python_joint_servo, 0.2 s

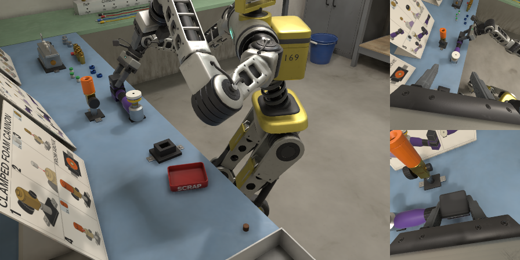R joints 36 38 -31 103 -133 68 6, 564 -185 77, 61 33 -72, 48 -88 0, 54. L joints 95 63 -50 125 -71 82 15, 367 148 357, 40 -55 -73, -81 -58 0, 76. Torso joints 382. Base. Camera 241 1088 680, 0 -83 -56, -100 2 -4
right.servo_j([0.623, 0.659, -0.538, 1.790, -2.320, 1.192, 0.105])
right.gripper.move(0.054)
left.servo_j([1.661, 1.104, -0.873, 2.179, -1.235, 1.432, 0.257])
left.gripper.move(0.076)
torso.move(0.382)
base.move(0.000, 0.000, 0.000)

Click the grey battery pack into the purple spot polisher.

right.servo_j([0.625, 0.662, -0.537, 1.792, -2.309, 1.194, 0.096])
right.gripper.move(0.079)
left.servo_j([1.660, 1.105, -0.873, 2.181, -1.236, 1.430, 0.257])
